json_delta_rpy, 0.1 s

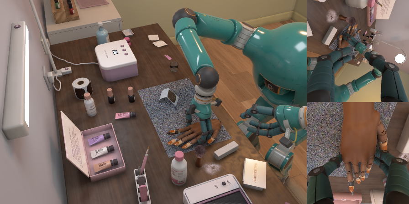R 576 -57 32, 14 -2 -99, 19 98 1, 69, tips 0 -44 145, 12 41 146, -12 44 146. L 557 129 214, 23 -81 -53, 40 -42 81, 32, tips 0 25 145, 12 -24 147, -12 -24 146. Camera 1111 417 818, -44 -60 -67, -77 63 -5

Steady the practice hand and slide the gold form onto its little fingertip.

{"right": {"position": {"x": 0.4, "y": 1.1, "z": -3.2}, "rotation": {"roll": 0.2, "pitch": 0.3, "yaw": -0.5}, "grip": 0.43}, "left": {"position": {"x": 0.0, "y": -0.1, "z": 0.0}}}
